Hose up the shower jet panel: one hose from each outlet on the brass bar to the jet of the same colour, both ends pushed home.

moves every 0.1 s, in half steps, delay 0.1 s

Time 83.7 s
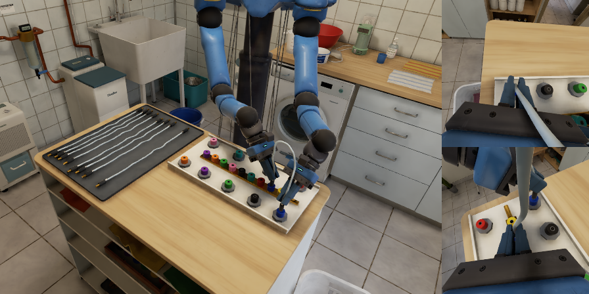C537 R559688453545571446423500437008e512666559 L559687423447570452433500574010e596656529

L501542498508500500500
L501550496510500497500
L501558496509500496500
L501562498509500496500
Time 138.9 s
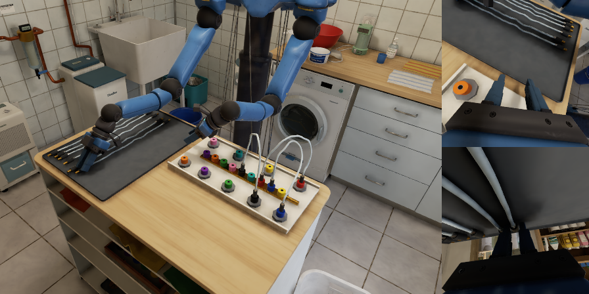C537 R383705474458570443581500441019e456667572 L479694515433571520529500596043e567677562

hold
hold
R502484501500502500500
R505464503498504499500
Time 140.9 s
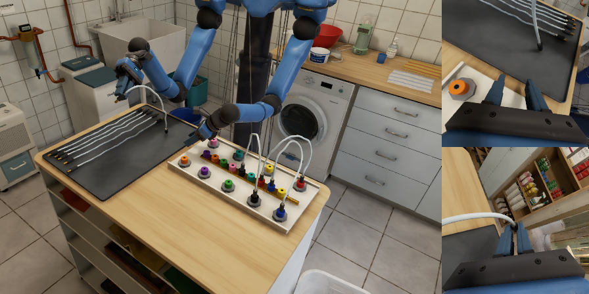C537 R428632486490538408446420473013e461674577 L479697516433571520529500596043e568678563

R535474514489502466500 L501502502
R520486507494502479500
R509492504497500488500
hold
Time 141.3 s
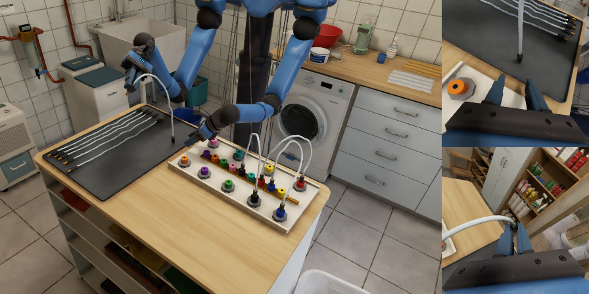C537 R435626488496533406428433480013e462675578 L479697516433571520529500596043e568678563

hold
hold
hold
L470508512509502496500
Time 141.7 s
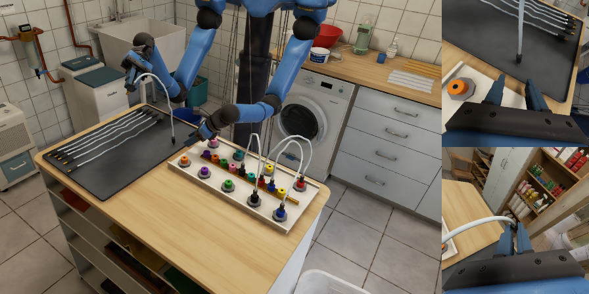C537 R435626488496533406428434480013e462675578 L479697516433571520529500596043e568678563

L440516522519502493490
L433514521513500495500
L445510518503500497482
L464506513
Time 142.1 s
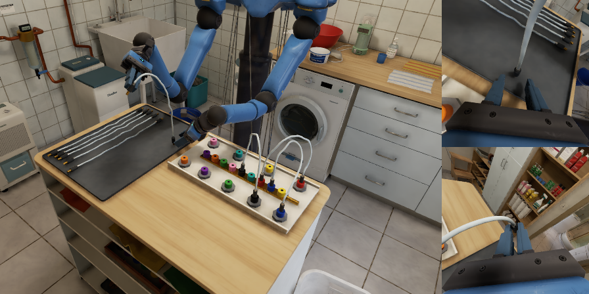C537 R434626488496533406428433480013e462675578 L467700520436572527529490595042e561673560

L483500506
L495500503
hold
hold
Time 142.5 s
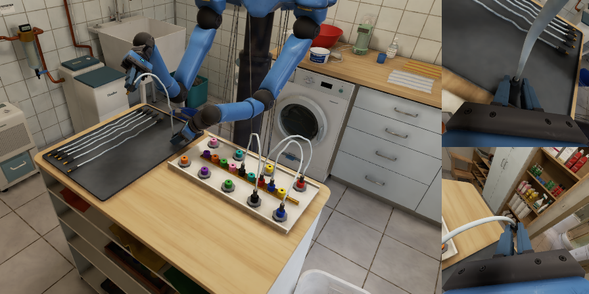C537 R435626488496533406428433480013e462675578 L464701521436572527529490595025e558671561

R500500500 L500498500500500500474
hold
hold
L502500499
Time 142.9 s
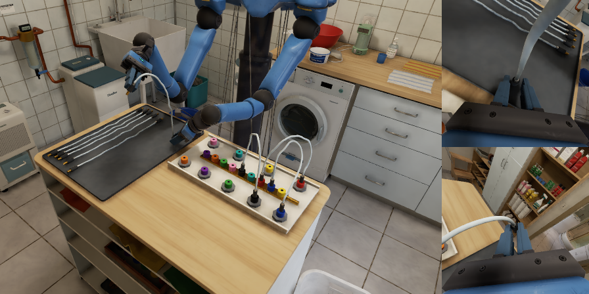C537 R434626488496533406428433480013e462675578 L464701521436572527529490595021e558671561

hold
hold
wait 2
R514508496503500497500 L500484500
R529520491507496494500 L501464498500498500500
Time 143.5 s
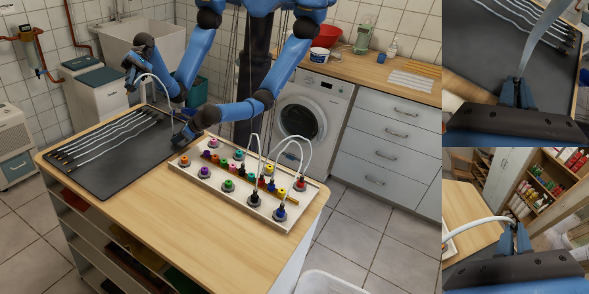C537 R435626488496533406428433480013e462675578 L464701521436572527529490595013e558671560

R553538480512492491500 L511442493500496500500
R575554472519490487500 L523432486500492500500
R590562471523488484500 L545448476498484501500
R592564472522488482500 L566474466496476501500
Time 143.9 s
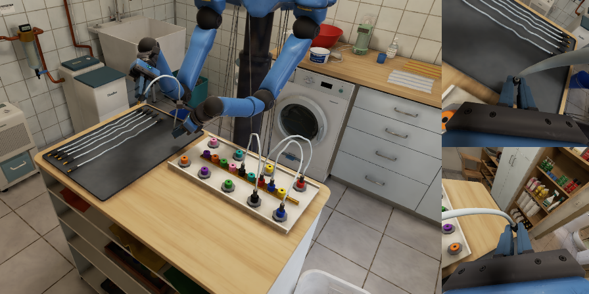C537 R443633485502540408426439472013e467676576 L465692520435572525527490596013e558670559

R592566472520488482500 L583494462496470499500
R592568474521488484500 L593502459496468499500
R592564474522488482500 L591498462496470501500
R592558472522488482500 L584490466496474501500
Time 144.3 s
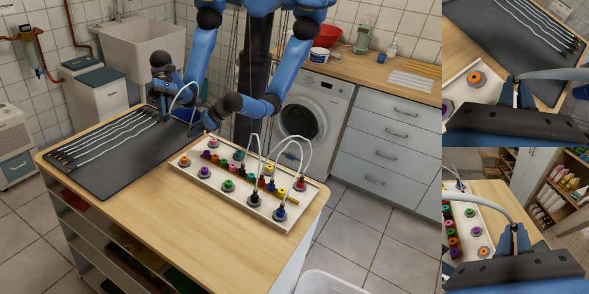C537 R464648478516553417422456456013e475678575 L481686512432572510507493600013e569678563

R595554467522488482500 L580482465498476499500
R597552467522488482500 L579476461498474499500
R598548471523488484500 L582470458498472499500
R597548475523488484500 L586466457496470499500
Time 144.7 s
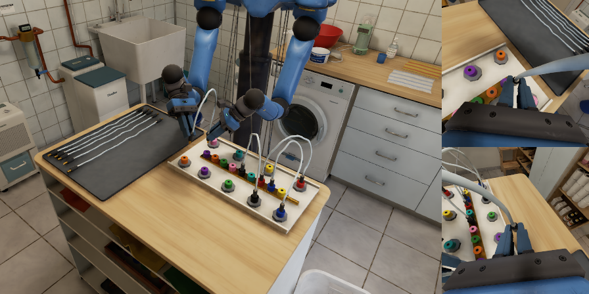C537 R487663471533564431422478442013e482676570 L502683503431572491484496599013e578683565

R588552479519488487500 L587472459494468502500
R576560482516490490500 L581486462496470501500
R555560488513494493500 L557512473496478501500
R533556493507498494500 L528534482498486501500
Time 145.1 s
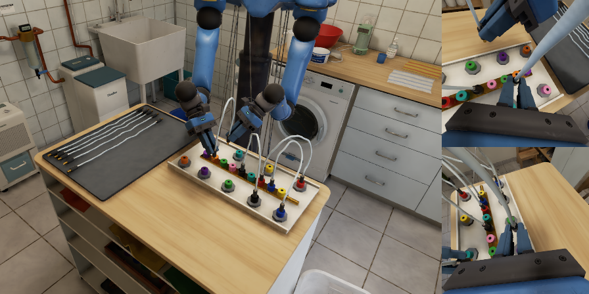C537 R507675465546570445426496433013e488674566 L521677493435571474461499592013e585685566

R514540496 L508536492
R504524499500500500500 L501526498499498498500
L500514500
R501502502
